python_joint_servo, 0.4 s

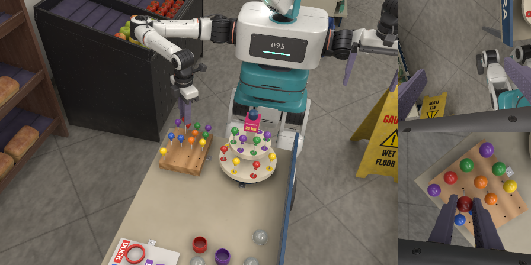R joints 105 68 -97 121 -82 92 -81, 379 -295 112, 1 0 -100, 72 69 1, 25. L joints 146 58 -105 102 -52 115 -130, 340 300 353, 0 0 -100, 0 -100 0, 128. Torso joints 313. Base. Camera 1386 25 1027, -71 -19 -68, -25 97 0
right.servo_j([1.825, 1.190, -1.697, 2.112, -1.437, 1.610, -1.418])
right.gripper.move(0.025)
left.servo_j([2.552, 1.004, -1.828, 1.788, -0.914, 2.013, -2.273])
left.gripper.move(0.128)
torso.move(0.313)
base.move(0.000, 0.000, 0.000)

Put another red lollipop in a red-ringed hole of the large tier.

right.servo_j([1.902, 1.029, -1.595, 2.170, -1.293, 1.679, -1.113])
right.gripper.move(0.021)
